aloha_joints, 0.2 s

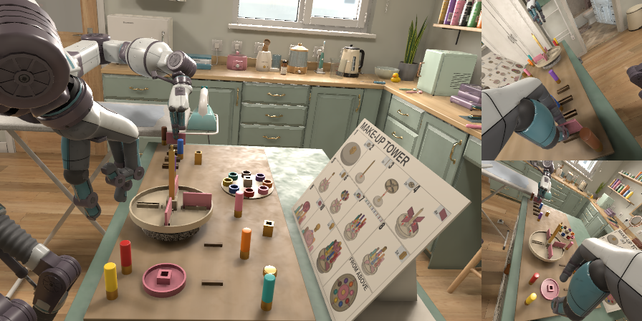R joints 149 73 -92 109 126 -76 -39, 621 -307 1062, 0 0 -100, 22 97 0, 19, tips 21 30 153, 23 85 155, 9 55 93. L joints 113 109 -75 131 126 -61 -52, 433 415 907, 2 -6 -100, -41 91 -6, 0, tips 22 -49 153, 25 -69 154, 9 -54 87. Torso joints 283. Camera 907 -739 1343, -19 90 -39, 97 23 7
[1.973, 1.911, -1.317, 2.286, 2.195, -1.068, -0.912, 0.00, 0.022, -0.049, 0.153, 0.025, -0.069, 0.154, 0.009, -0.054, 0.087, 2.595, 1.272, -1.614, 1.906, 2.199, -1.333, -0.674, 0.16, 0.021, 0.030, 0.153, 0.023, 0.085, 0.155, 0.009, 0.055, 0.093, 0.283]

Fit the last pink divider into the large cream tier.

[1.979, 1.909, -1.292, 2.281, 2.208, -1.090, -0.897, 0.00, 0.022, -0.058, 0.150, 0.026, -0.060, 0.151, 0.009, -0.054, 0.084, 2.595, 1.272, -1.614, 1.906, 2.199, -1.333, -0.673, 0.16, 0.021, 0.030, 0.153, 0.023, 0.086, 0.155, 0.009, 0.055, 0.093, 0.283]
